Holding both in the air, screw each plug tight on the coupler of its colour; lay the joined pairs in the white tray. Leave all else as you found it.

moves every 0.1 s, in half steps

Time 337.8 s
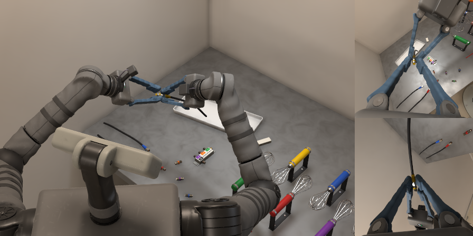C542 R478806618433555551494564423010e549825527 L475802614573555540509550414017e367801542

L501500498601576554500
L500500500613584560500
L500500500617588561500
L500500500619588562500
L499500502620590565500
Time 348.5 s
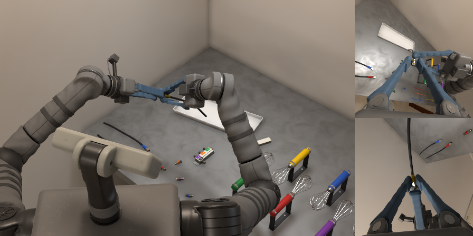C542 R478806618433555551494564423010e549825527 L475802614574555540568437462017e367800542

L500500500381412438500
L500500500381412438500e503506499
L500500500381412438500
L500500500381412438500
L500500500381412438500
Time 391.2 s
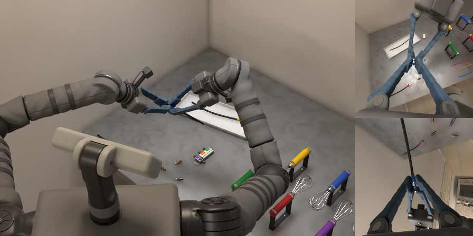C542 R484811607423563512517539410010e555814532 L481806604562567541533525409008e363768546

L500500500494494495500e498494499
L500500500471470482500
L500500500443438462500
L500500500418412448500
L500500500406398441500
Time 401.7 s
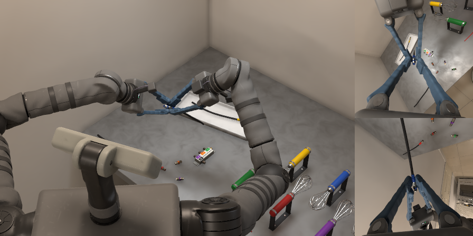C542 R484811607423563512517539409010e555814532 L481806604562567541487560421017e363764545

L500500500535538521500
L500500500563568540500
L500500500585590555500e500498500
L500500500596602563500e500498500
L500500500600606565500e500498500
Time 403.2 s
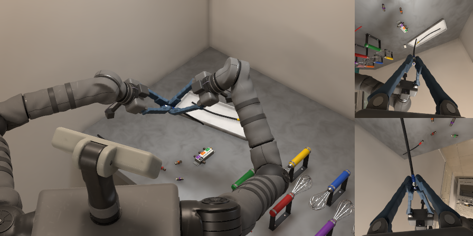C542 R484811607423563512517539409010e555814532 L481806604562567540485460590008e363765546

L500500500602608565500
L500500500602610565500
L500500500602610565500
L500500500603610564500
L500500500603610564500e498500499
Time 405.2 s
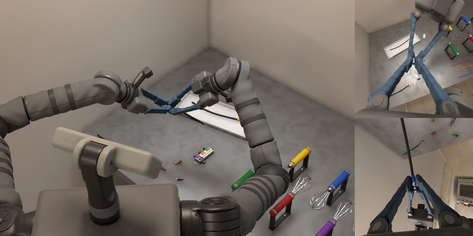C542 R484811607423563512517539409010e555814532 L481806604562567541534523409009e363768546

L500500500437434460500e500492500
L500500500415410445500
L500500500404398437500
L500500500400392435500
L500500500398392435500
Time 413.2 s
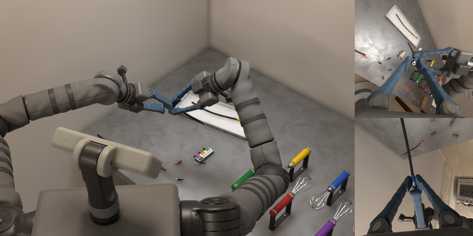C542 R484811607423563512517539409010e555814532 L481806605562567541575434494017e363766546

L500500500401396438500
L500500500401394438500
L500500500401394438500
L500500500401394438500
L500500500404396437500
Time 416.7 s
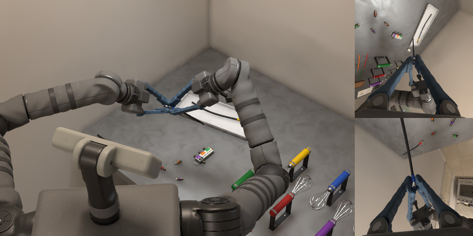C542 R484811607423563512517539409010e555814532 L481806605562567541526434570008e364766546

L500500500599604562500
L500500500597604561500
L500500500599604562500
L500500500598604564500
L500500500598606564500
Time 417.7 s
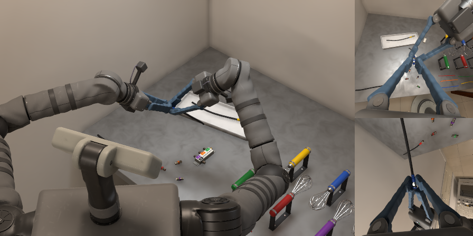C542 R484811607423563513517539410010e555814532 L481806605562567541552504415008e363767546

L500500500541544526500
hold
hold
hold
hold
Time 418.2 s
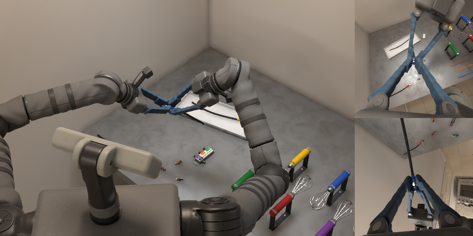C542 R484811607423563513517539410010e555814532 L481806605562567540533524409008e363767546

hold
hold
hold
hold
hold
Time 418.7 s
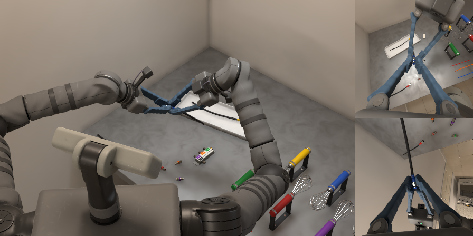C542 R484811607423563513517539410010e555814532 L481806605562567540533524409008e363767546

hold
hold
hold
hold
hold
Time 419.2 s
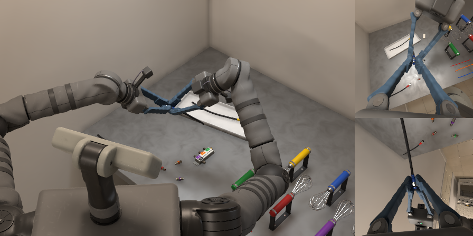C542 R484811607423563513517539410010e555814532 L481806605562567540533524409008e363767546

hold
hold
hold
hold
hold
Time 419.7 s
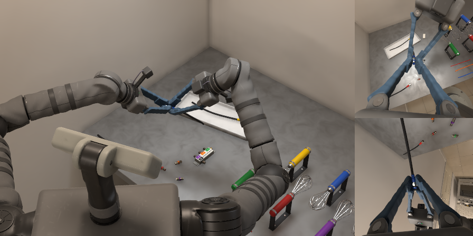C542 R484811607423563513517539410010e555814532 L481806605562567540533524409008e363767546

hold
hold
hold
hold
hold
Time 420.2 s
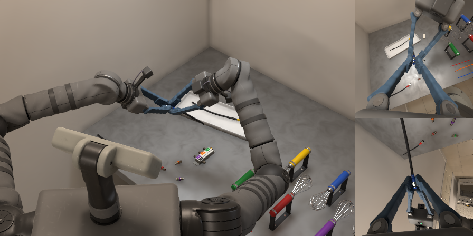C542 R484811607423563513517539410010e555814532 L481806605562567540533524409008e363767546

hold
hold
hold
hold
hold
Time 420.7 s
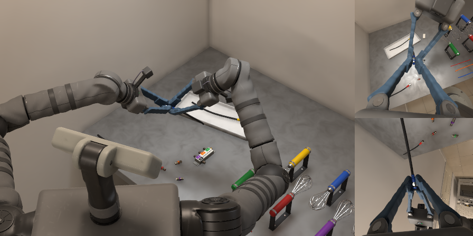C542 R484811607423563513517539410010e555814532 L481806605562567540533524409008e363767546

hold
hold
hold
hold
hold
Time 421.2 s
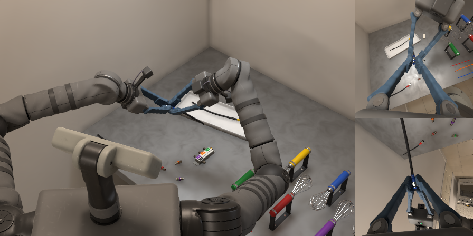C542 R484811607423563513517539410010e555814532 L481806605562567540533524409008e363767546

hold
hold
hold
hold
hold
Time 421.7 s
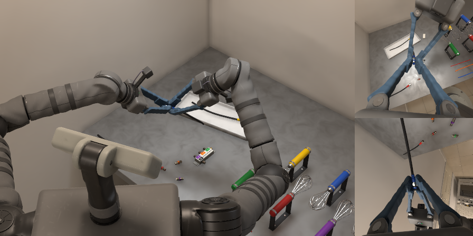C542 R484811607423563513517539410010e555814532 L481806605562567540533524409008e363767546

hold
hold
hold
hold
hold
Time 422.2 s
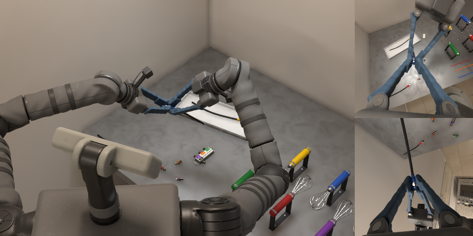C542 R484811607423563513517539410010e555814532 L481806605562567540533524409008e363767546

hold
hold
hold
hold
hold
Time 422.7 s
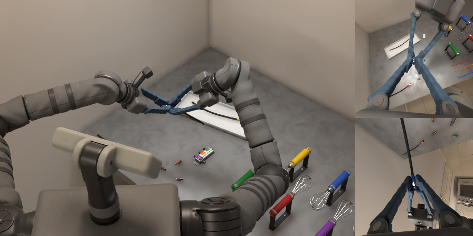C542 R484811607423563513517539410010e555814532 L481806605562567540533524409008e363767546

hold
hold
hold
hold
hold
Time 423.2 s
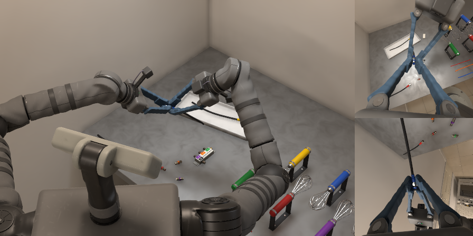C542 R484811607423563513517539410010e555814532 L481806605562567540533524409008e363767546

hold
hold
hold
hold
hold
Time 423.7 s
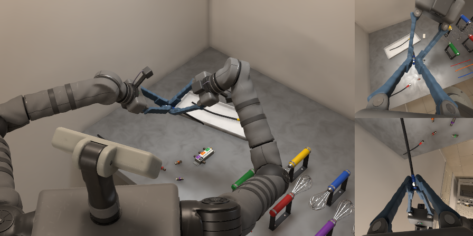C542 R484811607423563513517539410010e555814532 L481806605562567540533524409008e363767546

hold
hold
hold
hold
hold
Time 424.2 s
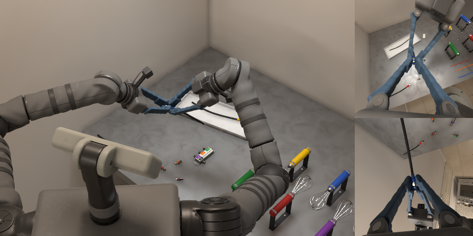C542 R484811607423563513517539410010e555814532 L481806605562567540533524409008e363767546

hold
hold
hold
hold
hold
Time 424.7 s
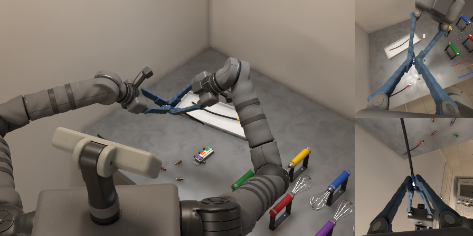C542 R484811607423563513517539410010e555814532 L481806605562567540533524409008e363767546

hold
hold
hold
hold
hold
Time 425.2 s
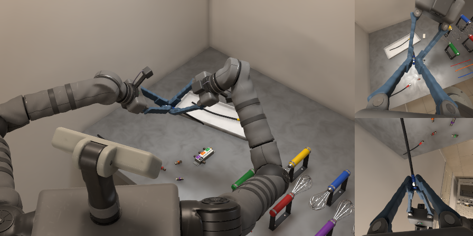C542 R484811607423563513517539410010e555814532 L481806605562567540533524409008e363767546

hold
hold
hold
hold
hold
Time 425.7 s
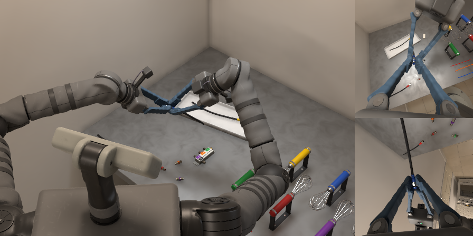C542 R484811607423563513517539410010e555814532 L481806605562567540533524409008e363767546

hold
hold
hold
hold
hold
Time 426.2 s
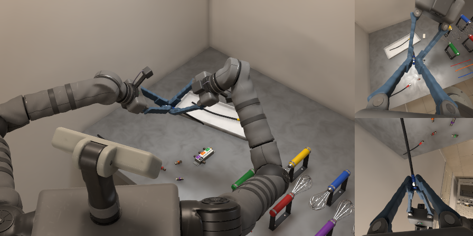C542 R484811607423563513517539410010e555814532 L481806605562567540533524409008e363767546

hold
hold
hold
hold
L502500501500500500514
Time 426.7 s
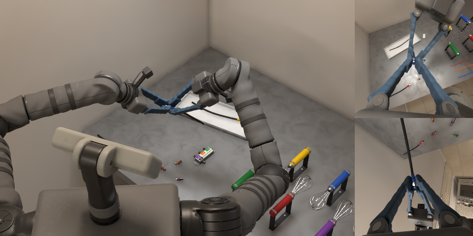C542 R484811607423563513517539410010e555814532 L481806605562567540533524409008e363767546

hold
hold
hold
L500500500
hold
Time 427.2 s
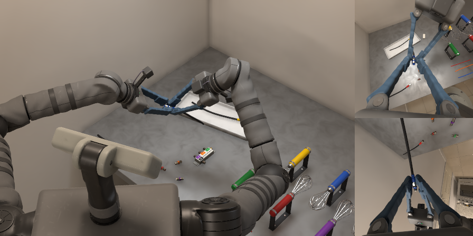C542 R484811607423563512517539410010e555814532 L481806605562567540533524409022e364767546

L494494495
L485484491
L476490485499490497500
L473516478495474496500
R505504503506498496500 L475548477491454496500
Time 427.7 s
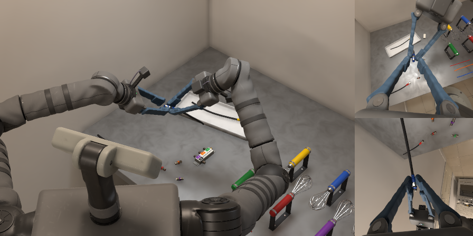C542 R484811607423563512517539410010e555814532 L478805603561566543537523410022e361766545

R514508509516492490500 L484574482486438496500
R529516518530482479500 L493588488486424493500
R547524531547470465500 L499596493485414491500
R566534542562458452500 L501600494488406488500
R582542552575444438500 L503604493492402485500e614562525
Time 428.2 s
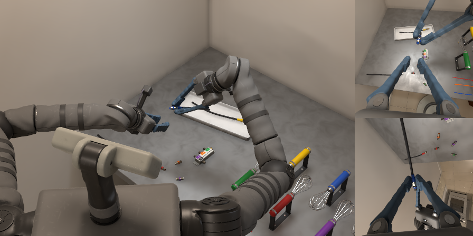C542 R489814611431571517536553423010e560809532 L476822600539569561576513436022e369770547

R594548559580434429500 L502606490498400486500
R600552565577426421500 L499604488501400487500
R602556565570420416500e527448504 L496588485504410491500
R604560566563418412500 L493566481504430497500
R604564566556414409500 L492540483503454504500
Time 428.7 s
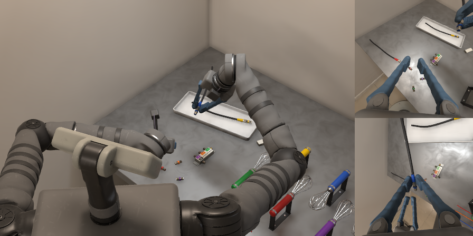C542 R508824623460587531587546482010e566798533 L476840598503568573600505492022e392783550

R604566566549412406500 L493522488500474504500
R605572569539410403500
R604580571529410401500
R603588573518412400500e480470524
R599598571510416403500e469474529
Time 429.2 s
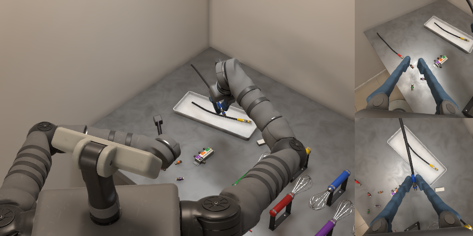C542 R528839637496591541589484543010e565792535 L475843596493568573600507503022e397784549

R590602567505426414500e461482531
R577604558499442431500e455498530
R556594546499458451500e457504526
R536578532498476471500e462510520
R519554520499488484500
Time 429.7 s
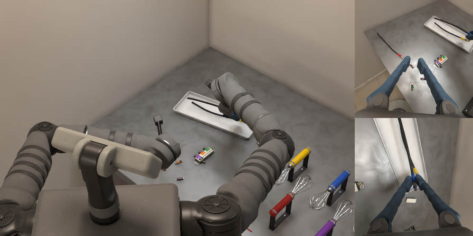C542 R542858648520587545551451571010e558790541 L475843596493568573600507503022e398784549

hold
R502514505
R499506502
hold
hold
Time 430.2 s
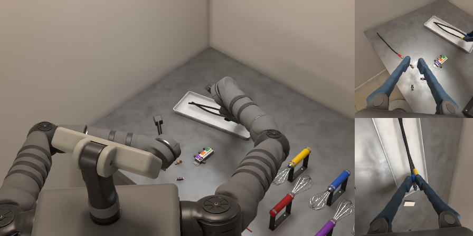C542 R543862649522586545548450572010e555791542 L475843596493568573600507503022e398784549

hold
hold
hold
hold
hold
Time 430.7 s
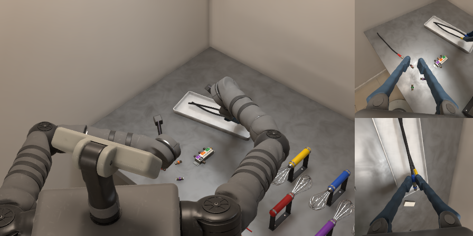C542 R543862649522587545548450572010e555791542 L475843596493568573600507503022e398784549

hold
hold
hold
hold
hold
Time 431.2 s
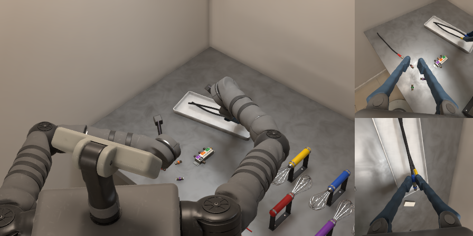C542 R543862649522587545548450572010e555791542 L475843596493568573600507503022e398784549

hold
hold
hold
hold
hold
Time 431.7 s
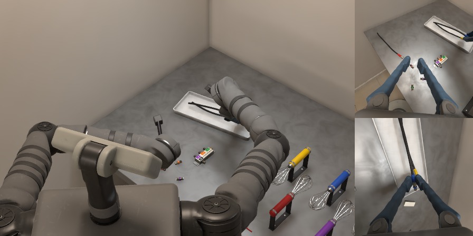C542 R543862649522587545548450572010e555791542 L475843596493568573600507503022e398784549

hold
hold
hold
hold
hold
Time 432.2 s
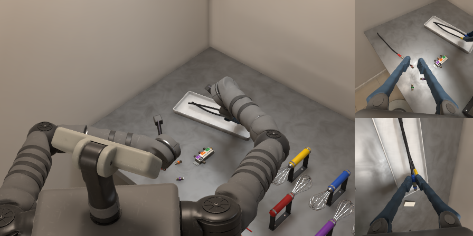C542 R543862649522587545548450572010e555791542 L475843596493568573600507503022e398784549

hold
hold
hold
hold
hold
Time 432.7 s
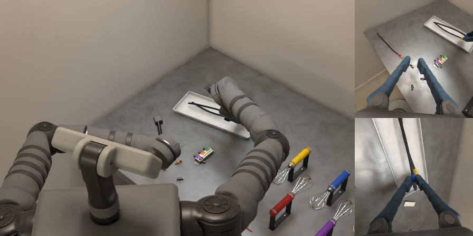C542 R543862649522587545548450572010e555791542 L475843596493568573600507503022e398784549

hold
hold
hold
hold
hold
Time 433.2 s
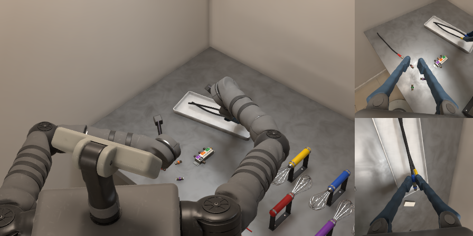C542 R543862649522587545548450572010e555791542 L475843596493568573600507503022e398784549

hold
hold
hold
hold
R503510504
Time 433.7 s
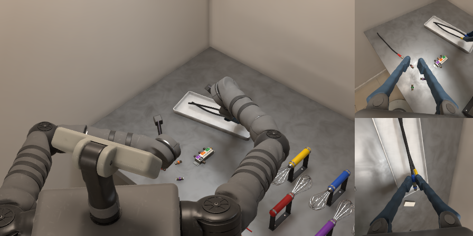C542 R543862649522587545548450572010e555791542 L475843596493568573600507503022e398784549

R504524506
R505538509
R506546511
R505542509
R503532508
